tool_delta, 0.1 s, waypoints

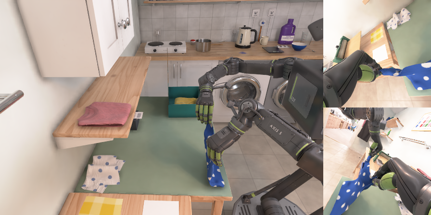R 198 557 809, -3 86 -50, -23 -50 -84, 0, tips 15 40 124, 21 51 126, 4 48 125, -13 46 122, -28 49 109. L 185 571 587, 3 100 -5, 98 -2 21, 0, tips 15 -43 124, 22 -53 126, 5 -44 124, -12 -47 122, -28 -49 110. Base. Camera 1625, -1 51 86, 100 3 0

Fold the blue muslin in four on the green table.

R530512484500500501500t506539478i498476488m501491495r500500500l500500500 L486524480499498497500t505463478i497525488m500508494r500500500l500499500 B500500500
